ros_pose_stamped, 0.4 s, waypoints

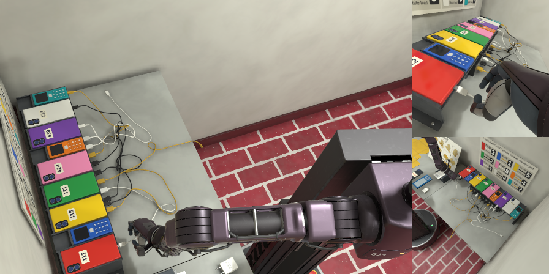R -61 -617 108, 13 -40 -91, -95 -31 0, 7, tips 14 26 90, 15 53 91, 5 37 62, -8 34 55, -18 33 50. Base. Camera 398 -602 1450, -51 15 -84, 9 99 12
pose: {position: {x: -0.0612, y: -0.6165, z: 0.1084}, orientation: {x: 0.789, y: -0.575, z: 0.174, w: 0.128}}
gripper: {position: 0.0066}
thumb: {thumb_x: 0.0143, thumb_y: 0.0258, thumb_z: 0.0902}
index: {index_x: 0.0147, index_y: 0.0530, index_z: 0.0913}
middle: {middle_x: 0.0049, middle_y: 0.0370, middle_z: 0.0622}
ring: {ring_x: -0.0084, ring_y: 0.0339, ring_z: 0.0553}
little: {little_x: -0.0181, little_y: 0.0331, little_z: 0.0496}
base: {forward: 0.0000, left: 0.0000, turn_left: 0.000}

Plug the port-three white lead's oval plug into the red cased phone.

pose: {position: {x: -0.0581, y: -0.6274, z: 0.0890}, orientation: {x: 0.789, y: -0.575, z: 0.174, w: 0.128}}
gripper: {position: 0.0064}
thumb: {thumb_x: 0.0143, thumb_y: 0.0264, thumb_z: 0.0902}
index: {index_x: 0.0144, index_y: 0.0531, index_z: 0.0913}
middle: {middle_x: 0.0048, middle_y: 0.0371, middle_z: 0.0617}
ring: {ring_x: -0.0084, ring_y: 0.0338, ring_z: 0.0553}
little: {little_x: -0.0177, little_y: 0.0330, little_z: 0.0494}
base: {forward: 0.0001, left: -0.0002, turn_left: 0.001}
